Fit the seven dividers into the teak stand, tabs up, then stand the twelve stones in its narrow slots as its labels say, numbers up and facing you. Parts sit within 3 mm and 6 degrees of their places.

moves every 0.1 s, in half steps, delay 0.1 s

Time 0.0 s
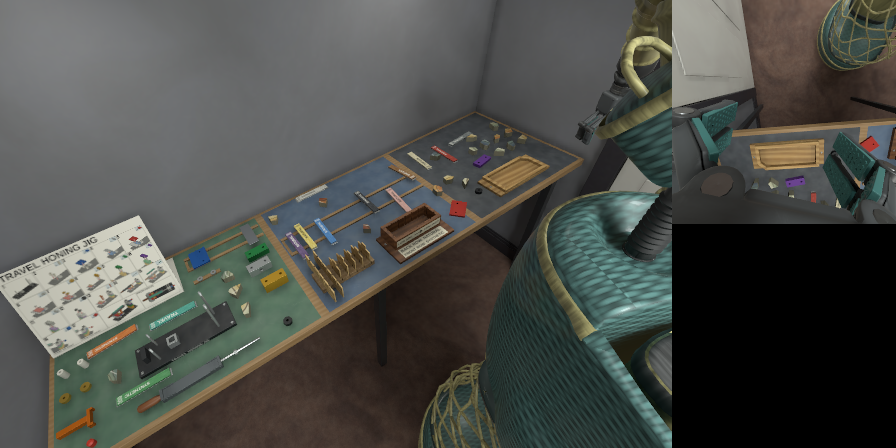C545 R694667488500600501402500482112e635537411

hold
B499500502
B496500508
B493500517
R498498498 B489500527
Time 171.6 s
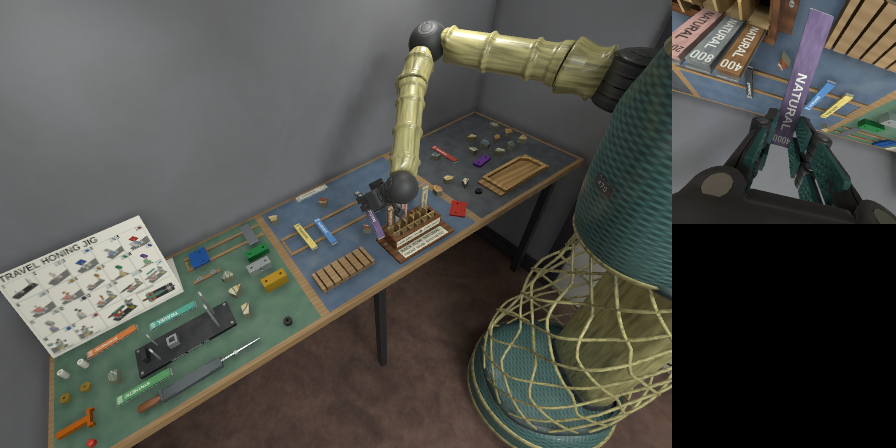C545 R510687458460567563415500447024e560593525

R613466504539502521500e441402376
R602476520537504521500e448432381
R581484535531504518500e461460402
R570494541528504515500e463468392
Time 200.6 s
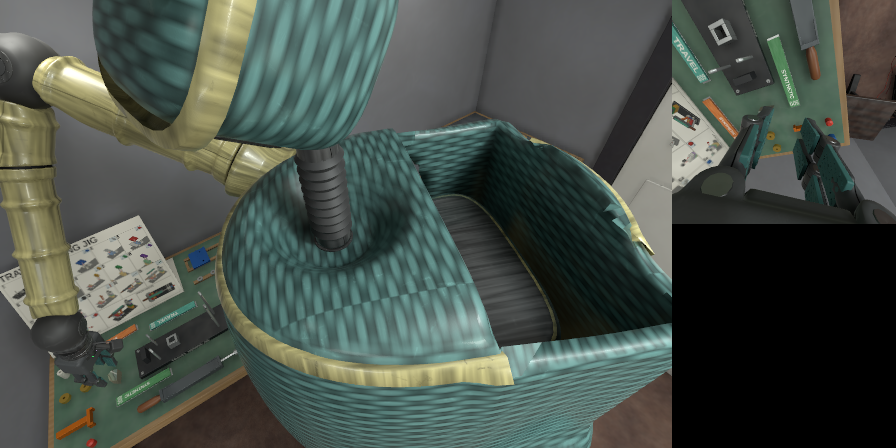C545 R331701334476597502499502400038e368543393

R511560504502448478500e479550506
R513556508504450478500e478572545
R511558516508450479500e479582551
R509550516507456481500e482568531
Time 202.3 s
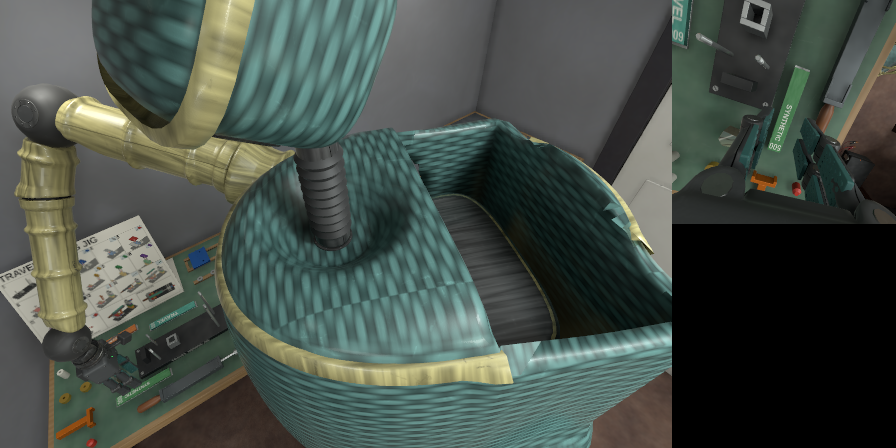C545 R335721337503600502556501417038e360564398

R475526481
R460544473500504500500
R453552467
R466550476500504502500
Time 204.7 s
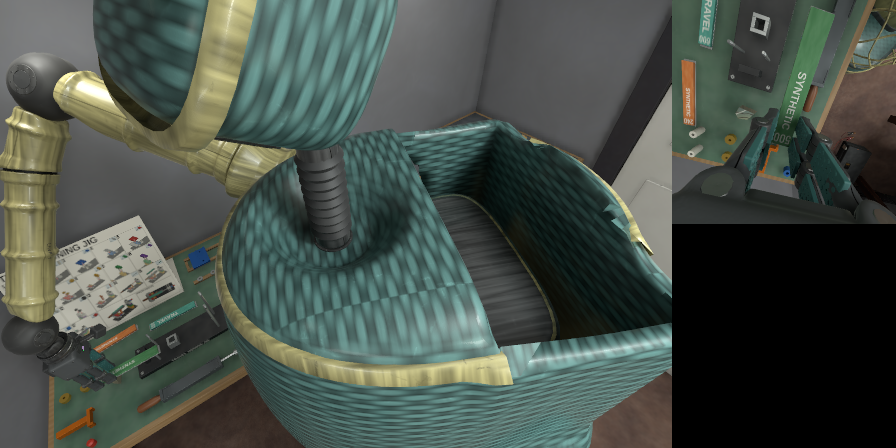C545 R333698332502600502553500415024e365552401

R539384509e557426545
R537390509e557436545
R533402506e552444540
R526426505e539460529
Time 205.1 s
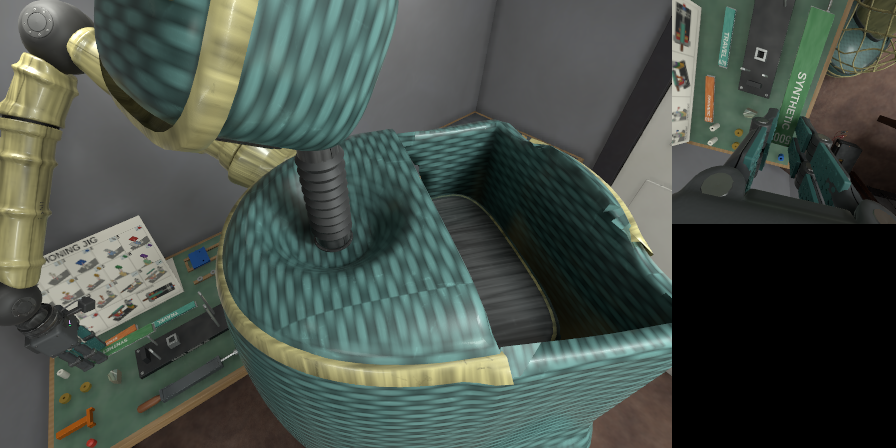C545 R341674334502600501553500415024e378536411

R516454503e525476519
R506480501e513490508
hold
hold
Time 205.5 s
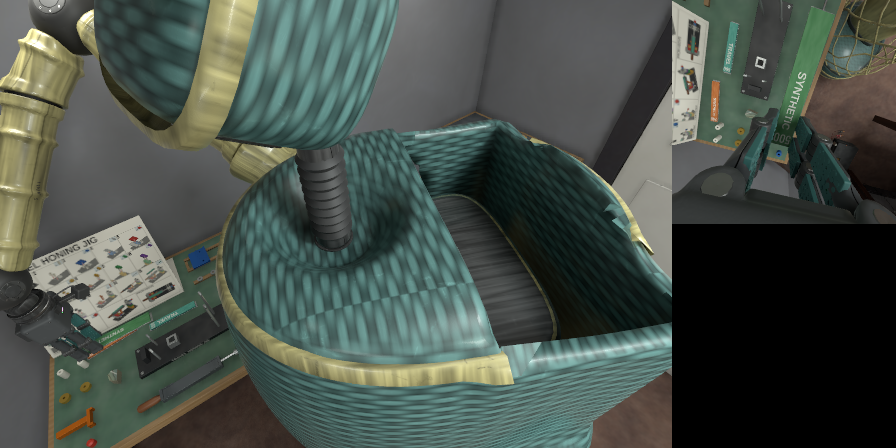C545 R344666335502600502553500415024e384530416

R500498498
hold
B497500495
B491500487
B485500477
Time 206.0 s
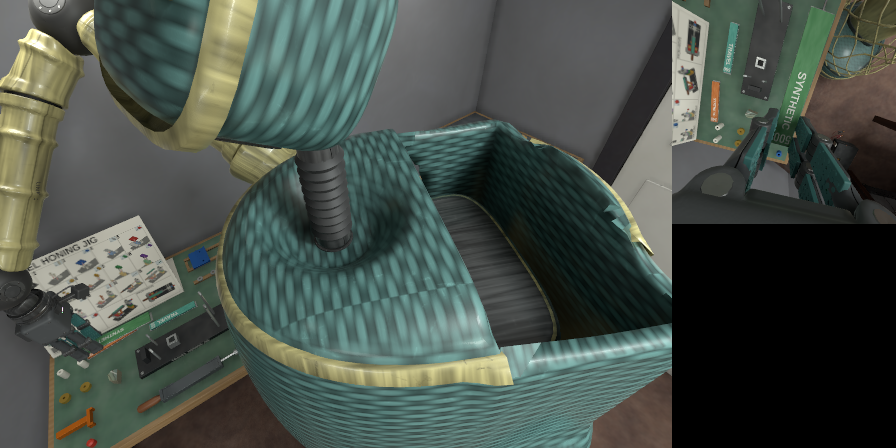C545 R344666335503600502552500415024e385530416

R508496503 B479501468
R506496503 B473501458
B467501451
R502498500 B462502443
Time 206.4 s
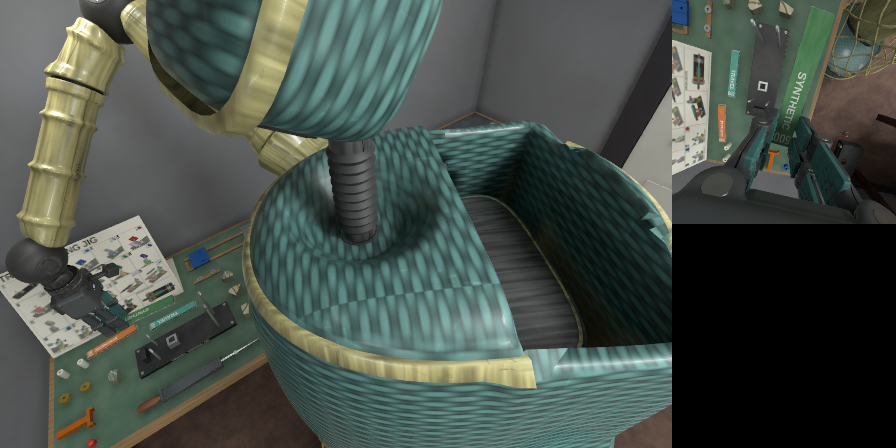C545 R356666351503600501544500410024e403530428

B458503436
R506496501 B454503431
B450503428
B448504424
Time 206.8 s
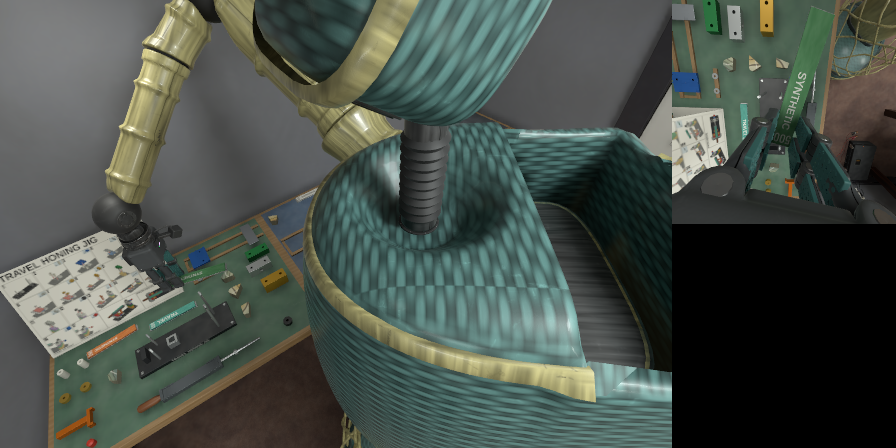C545 R383666380503600501527500404024e444530446

B446504420
B445504420
B445504419
B446504419
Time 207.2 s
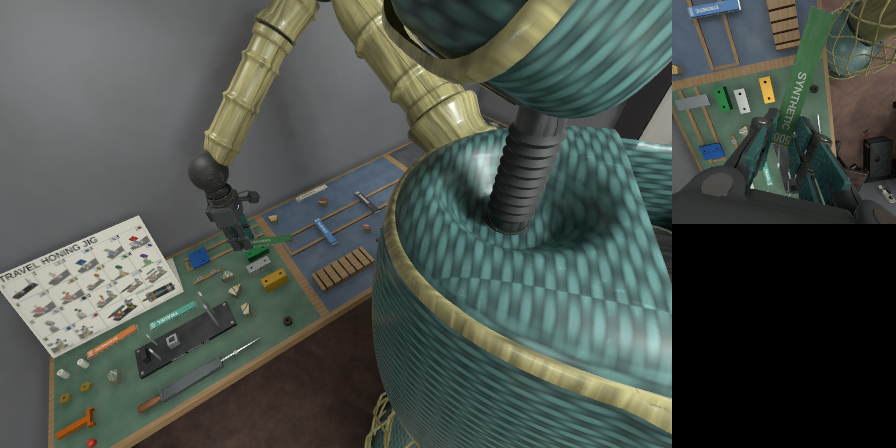C545 R425666408503600500503500400024e500530457

B447504422
B449504425
B452504429
B455503435
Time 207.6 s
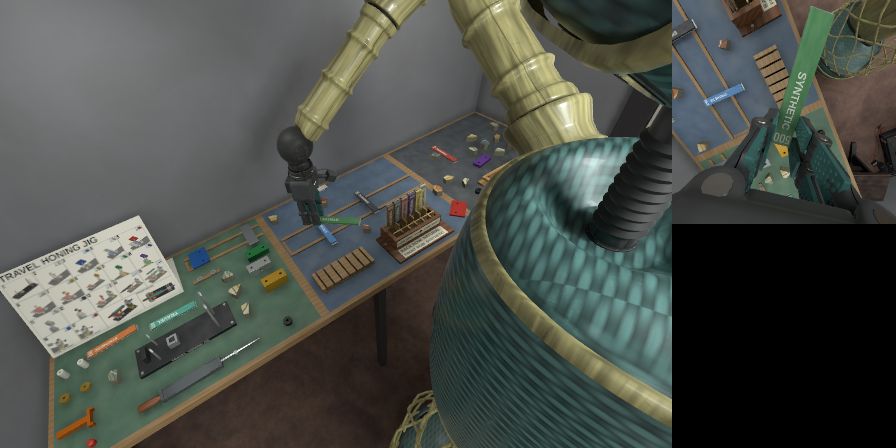C545 R473666425503600499479500402024e558530455

B459503442
B464502448
R496500499 B470502456
B476502464
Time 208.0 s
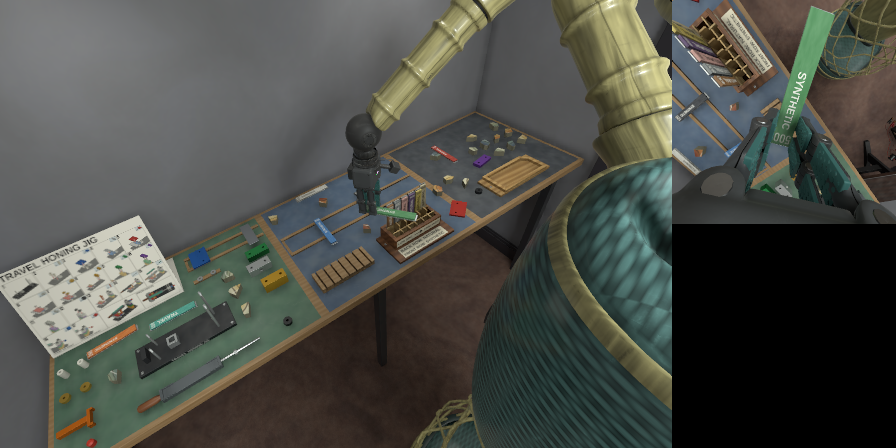C545 R512665429502600499461500408024e601530444

B481501473
R494500499 B487501483
B494501491
hold
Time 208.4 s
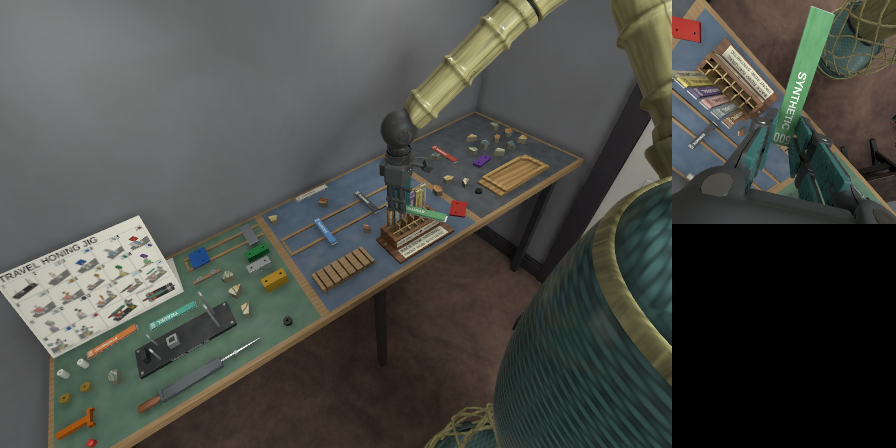C545 R530665428502600499454500411024e619530436

R496502501
hold
hold
hold
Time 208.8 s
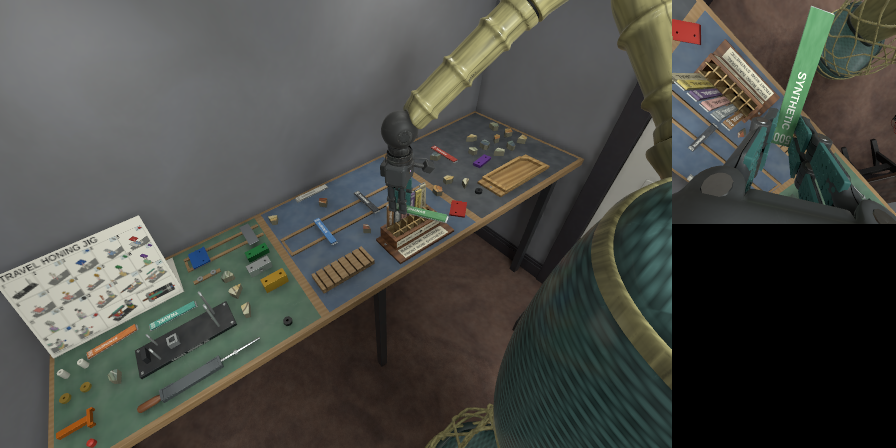C545 R530666429503600499453500412024e619530435

hold
hold
R503504505504504509500 B500500500
R510508512511508518500
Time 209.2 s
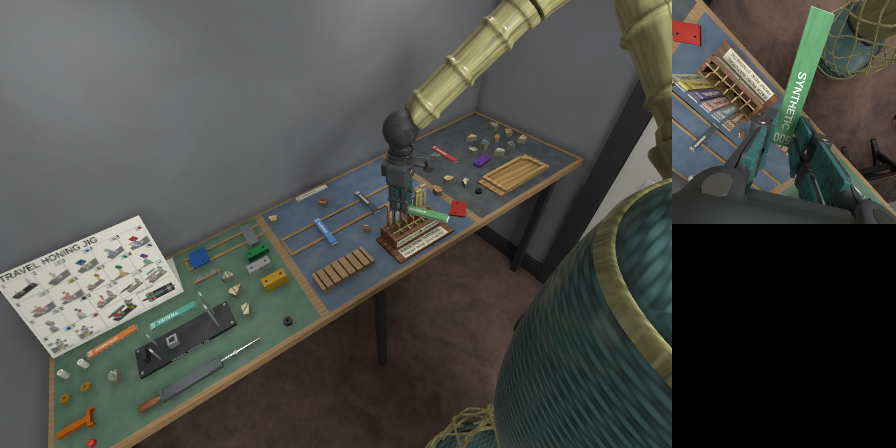C545 R530666429503600499453500412024e620530435

R517512517516510525500
R517514519519512530500e507458471
R517514519519514530500e493450462
R516512515518512526500e502474478
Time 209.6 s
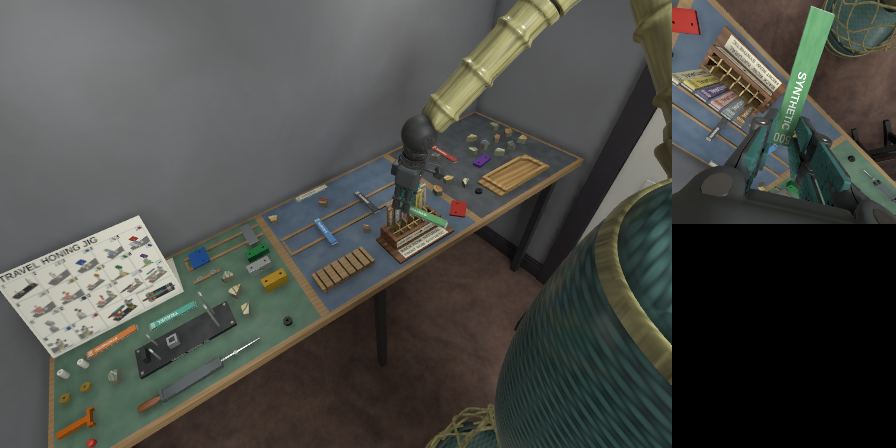C545 R533669433485598510447500415024e624525432

R514512513518510524500e544522516
R516512515518510524500
R517514519518512526500
R518516522521512528500
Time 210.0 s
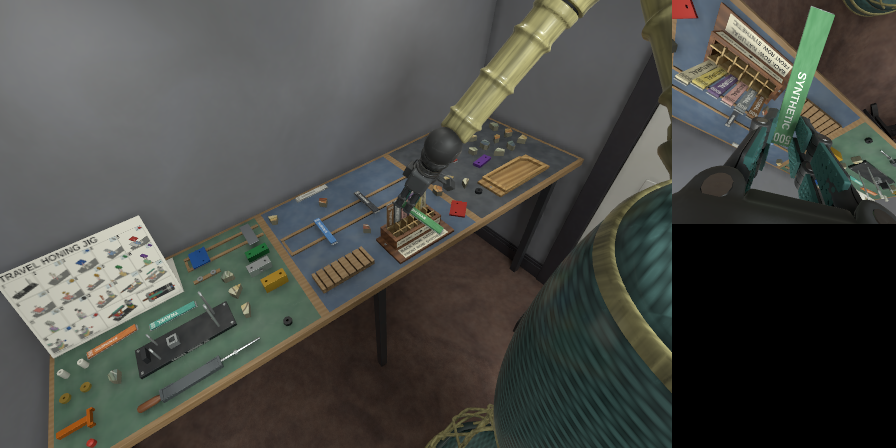C545 R536671436469592525440501420024e632528434

R517516521527514531500
R518516524529516532500
R521518528534518535500
R527520531538518537500
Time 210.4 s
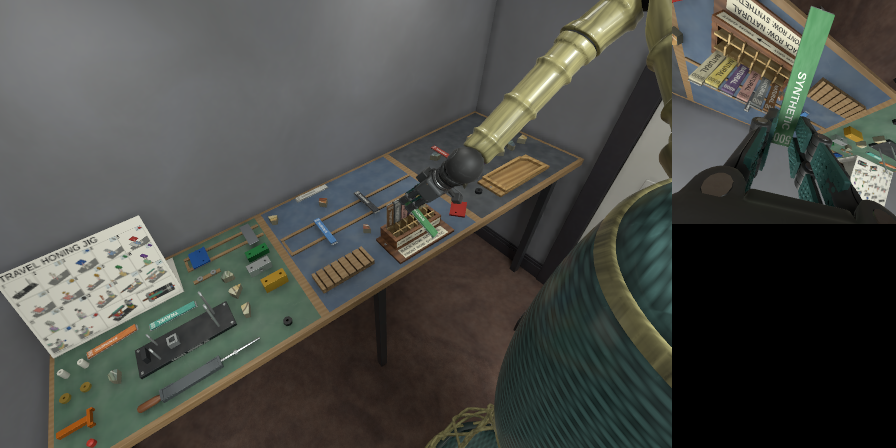C545 R540675441454577544432501427024e653553445

R529522532542518538500e540628524
R529522532544520536500e510610524
R527522529545520534500e488606522
R525522529547520533500e472606521
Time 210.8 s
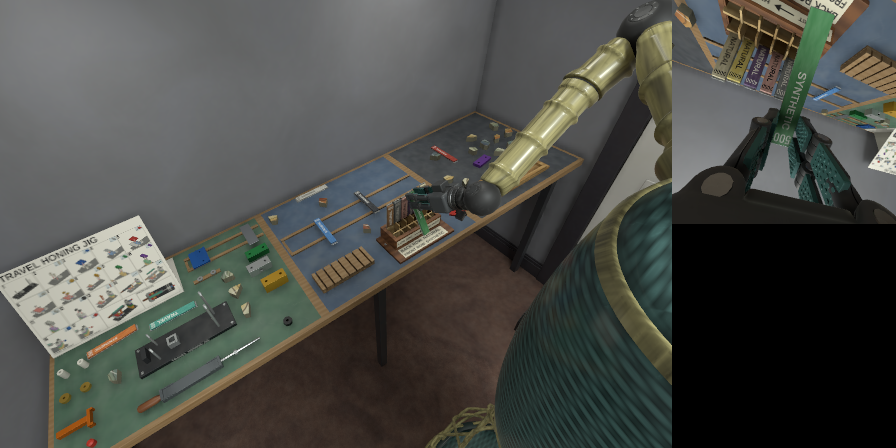C545 R546679448445546569422501437024e662579450

R524524527547518533500
R514524523544512528500
R504526513537506521500
R500528502526502515500
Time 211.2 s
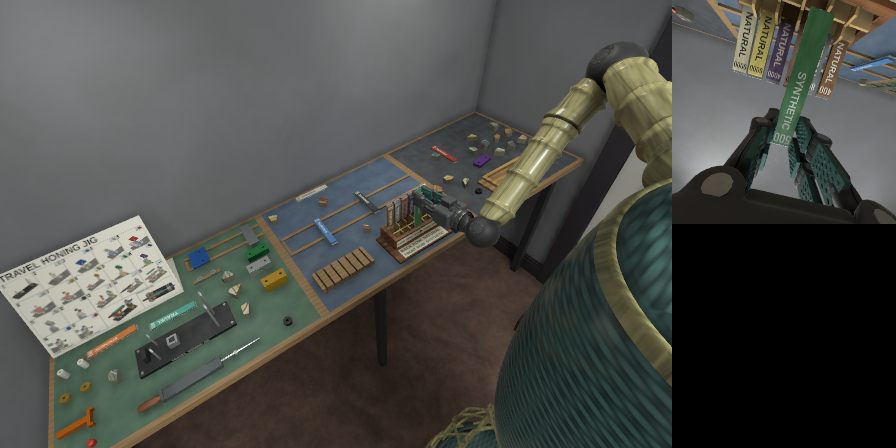C545 R550684454447508585415500447024e655599454

R499524496515500509500
R501514496508500503500
hold
R500500500
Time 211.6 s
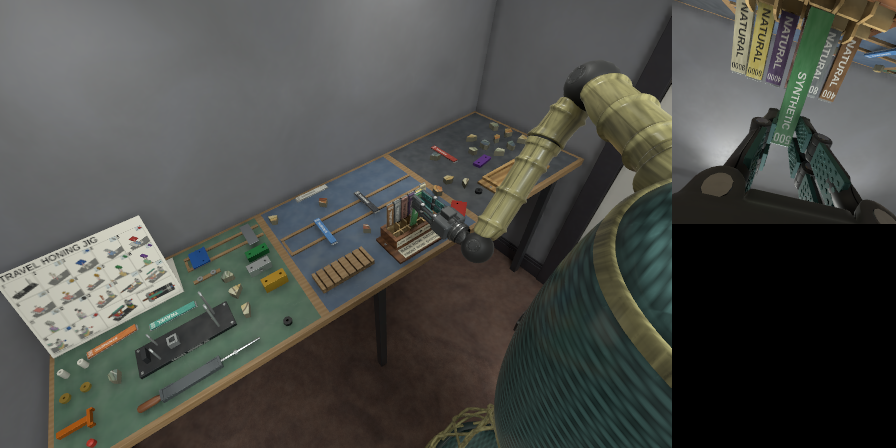C545 R550689454448492585415500447024e647607455

hold
hold
hold
R500502500
R500504500
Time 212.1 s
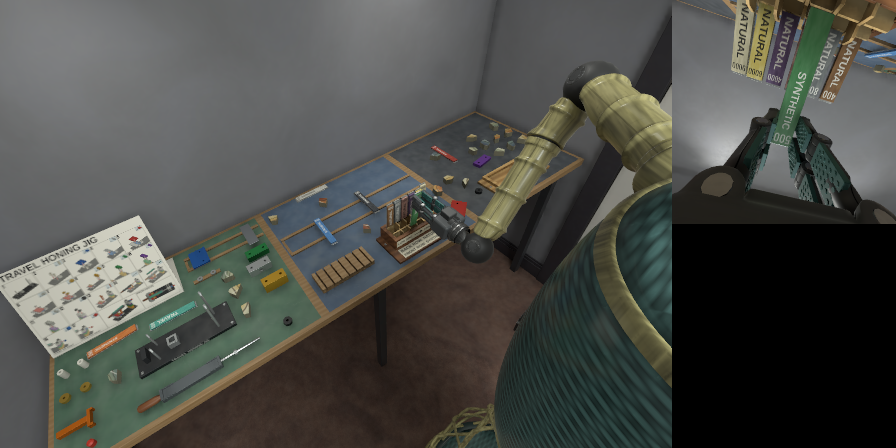C545 R550689454448492585415500448024e647607455

R500508498
R500510498
R500510500
R498508502
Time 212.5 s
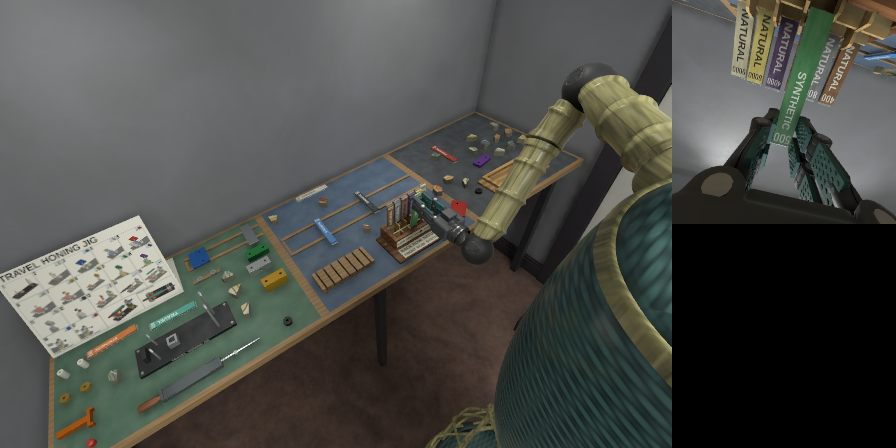C545 R551691454448492585415500448024e647608456

R497508504
R498510502
R498510500
R498510500
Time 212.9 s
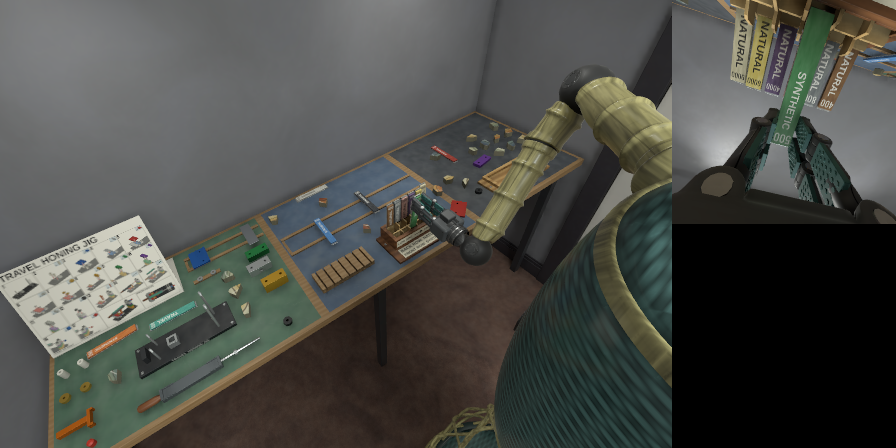C545 R550693455448492585415500448024e646609456

R498510500
R498510500
R500508500498500500500
R500508502
